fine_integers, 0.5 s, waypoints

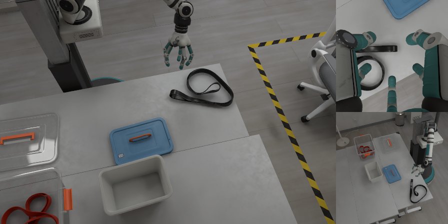R 495 -346 262, -24 -44 -87, -18 90 -40, 92, tips 0 -57 147, 50 -16 147, 31 43 147, -31 43 147, -50 -16 147. Camera 277 -1234 1345, 9 50 -86, 98 -22 -2
49533,-34561,26231,1838,-27904,6310,9230,0,-5658,14704,4965,-1606,14699,3097,4293,14699,-3099,4293,14699,-4996,-1643,14699

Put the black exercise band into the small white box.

57890,-34459,20987,-5376,-32530,3209,8366,0,-5108,14688,4820,-1555,14627,3000,4085,14631,-2998,4087,14631,-4835,-1561,14630
